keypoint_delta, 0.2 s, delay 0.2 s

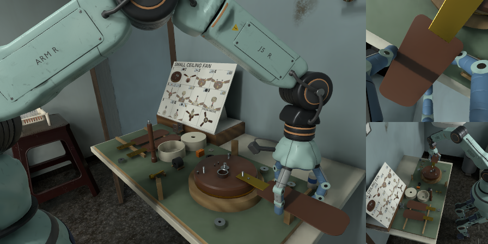R 222 368 433, -5 100 -8, 75 9 66, 76, tips 0 -58 146, 32 20 146, -35 23 146. Base. Camera 1198, -3 35 94, 100 8 0

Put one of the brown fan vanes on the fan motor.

R500500500496500496506501505t500495499i504502500m497502500 B500500500
